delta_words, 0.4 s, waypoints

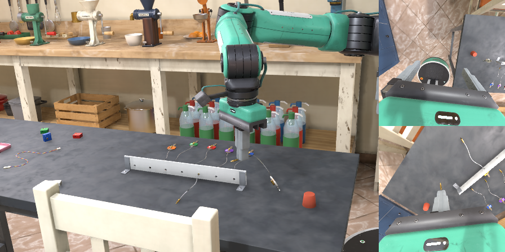R 96 384 895, -1 100 1, -50 -2 87, 0. L 405 264 775, 0 100 0, -86 0 52, 110. Camera 506, -2 33 94, 100 6 0

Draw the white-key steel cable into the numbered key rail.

R right 32 up 45 away 38 ccw 17 L right 0 tipaway 0
